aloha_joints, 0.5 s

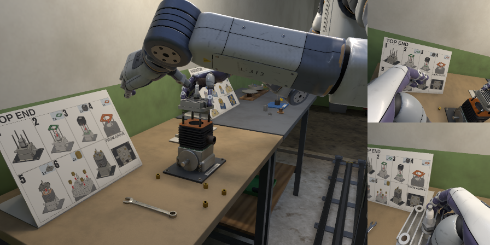R joints 16 14 -41 120 1 -71 74, 504 21 247, 20 58 -79, 97 -23 8, 83, tips 14 -9 124, 20 88 126, 4 91 126, -13 94 122, -29 88 109. L joints -1 64 12 94 117 -65 6, 491 382 365, -7 -82 -57, -100 9 0, 96, tips 15 12 123, 21 -106 124, 4 -106 125, -13 -107 122, -28 -104 102. Torso joints 901. Base. Camera 269 975 469, 26 -92 -29, -96 -28 0
[-0.016, 1.124, 0.209, 1.644, 2.043, -1.137, 0.112, 1.00, 0.015, 0.012, 0.123, 0.021, -0.106, 0.124, 0.004, -0.106, 0.125, -0.013, -0.107, 0.122, -0.028, -0.104, 0.102, 0.282, 0.251, -0.711, 2.090, 0.026, -1.240, 1.284, 0.86, 0.014, -0.009, 0.124, 0.020, 0.088, 0.126, 0.004, 0.091, 0.126, -0.013, 0.094, 0.122, -0.029, 0.088, 0.109, 0.901, 0.000, 0.000, 0.000]

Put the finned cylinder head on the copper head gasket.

[-0.020, 1.124, 0.213, 1.647, 2.043, -1.137, 0.113, 1.00, 0.015, 0.012, 0.123, 0.021, -0.106, 0.124, 0.004, -0.106, 0.125, -0.013, -0.107, 0.122, -0.028, -0.104, 0.102, 0.304, 0.227, -0.728, 2.076, 0.005, -1.310, 1.276, 0.71, 0.015, 0.027, 0.127, 0.022, 0.071, 0.125, 0.005, 0.078, 0.124, -0.014, 0.086, 0.122, -0.029, 0.088, 0.109, 0.901, 0.000, 0.000, 0.000]
